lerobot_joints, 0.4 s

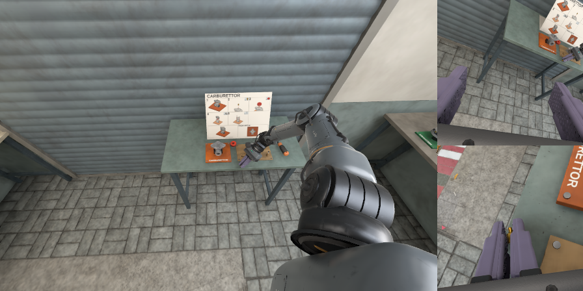R joints 6 78 -69 60 -1 53 -143, 276 -590 22, 38 58 -72, 83 -56 0, 9. L joints 75 65 -53 97 -66 33 -100, 546 244 499, 24 -82 -53, -85 -44 30, 94. Torso joints 616. Base. Head -65 52. Camera 191 -68 862, 26 -56 -79, -91 -42 0
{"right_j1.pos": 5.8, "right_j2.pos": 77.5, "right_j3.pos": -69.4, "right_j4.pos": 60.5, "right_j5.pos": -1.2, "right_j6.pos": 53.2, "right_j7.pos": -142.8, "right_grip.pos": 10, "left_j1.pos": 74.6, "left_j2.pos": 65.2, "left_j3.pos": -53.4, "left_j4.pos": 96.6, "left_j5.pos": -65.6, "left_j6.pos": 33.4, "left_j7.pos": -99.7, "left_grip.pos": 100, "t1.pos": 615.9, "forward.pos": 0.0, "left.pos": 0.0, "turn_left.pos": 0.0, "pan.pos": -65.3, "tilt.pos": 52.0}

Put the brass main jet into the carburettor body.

{"right_j1.pos": -2.5, "right_j2.pos": 85.0, "right_j3.pos": -62.0, "right_j4.pos": 72.3, "right_j5.pos": 3.8, "right_j6.pos": 42.9, "right_j7.pos": -113.7, "right_grip.pos": 7, "left_j1.pos": 74.6, "left_j2.pos": 65.2, "left_j3.pos": -53.4, "left_j4.pos": 96.5, "left_j5.pos": -65.6, "left_j6.pos": 33.4, "left_j7.pos": -99.7, "left_grip.pos": 100, "t1.pos": 616.1, "forward.pos": 0.1, "left.pos": 0.1, "turn_left.pos": 0.0, "pan.pos": -65.2, "tilt.pos": 52.0}
